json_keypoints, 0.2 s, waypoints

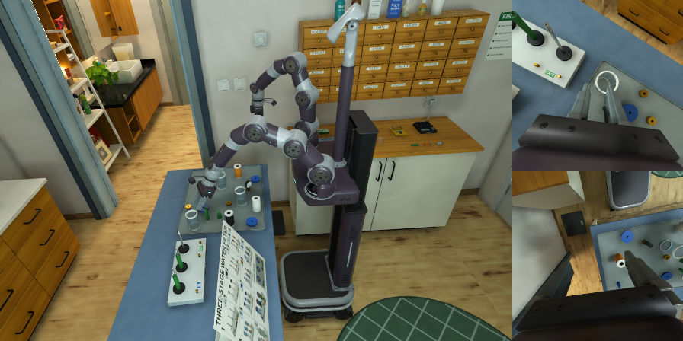R 300 -369 301, 0 0 -100, 0 100 0, 94. L 615 126 161, 49 20 -85, 37 -93 0, 28. Base. Camera 308 1186 1111, 2 -81 -59, -100 3 -6
{"right": {"points": [299.5, -369.6, 420.9, 299.8, -426.5, 300.9, 299.9, -312.5, 301.0]}, "left": {"points": [555.4, 101.2, 262.2, 623.7, 103.4, 160.7, 605.7, 147.9, 160.9]}, "base": [0.0, 0.0, 0.000]}

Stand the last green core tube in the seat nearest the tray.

{"right": {"points": [299.4, -369.7, 420.9, 299.9, -426.5, 300.8, 299.9, -312.5, 300.9]}, "left": {"points": [540.4, 48.0, 239.2, 608.1, 45.7, 137.3, 592.7, 91.1, 137.3]}, "base": [0.1, 0.0, 0.000]}
